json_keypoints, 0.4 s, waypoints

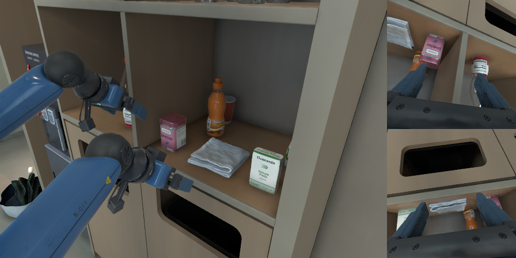R 423 -149 52, 73 4 -68, -4 100 1, 94. L 481 46 157, 73 8 -68, -15 99 -4, 94. Camera 28 -485 445, 74 50 -45, 57 -82 1
{"right": {"points": [335.1, -153.3, 133.3, 425.0, -205.7, 50.8, 420.6, -91.8, 52.4]}, "left": {"points": [393.7, 35.8, 238.3, 472.5, 102.2, 154.4, 489.4, -10.5, 158.6]}}

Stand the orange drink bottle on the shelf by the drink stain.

{"right": {"points": [325.4, -218.2, 116.5, 414.0, -276.1, 36.2, 414.8, -162.1, 35.8]}, "left": {"points": [455.5, -30.9, 243.8, 540.4, 27.9, 160.2, 545.9, -85.9, 163.3]}}
